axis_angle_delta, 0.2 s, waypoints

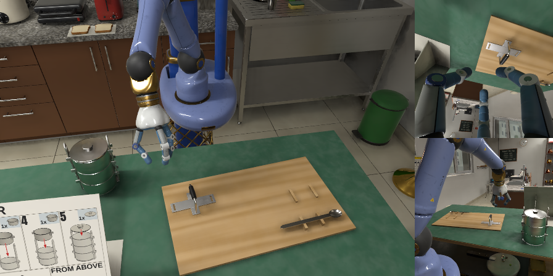R 584 -170 186, 49 7 -87, 14 98 15, 50, tips 0 -33 146, 29 17 147, -28 17 146. Base. Camera 1197 -156 800, -73 14 -67, 19 98 0

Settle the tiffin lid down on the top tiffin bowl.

position: -2.1 -4.0 2.4; rotation: 0.41 0.03 -0.91 6.0; gripper: 5.0; thumb: 0.0 0.0 0.0; index: 0.0 0.0 0.0; middle: 0.1 -0.1 0.0
base: 0.0 0.0 0.0
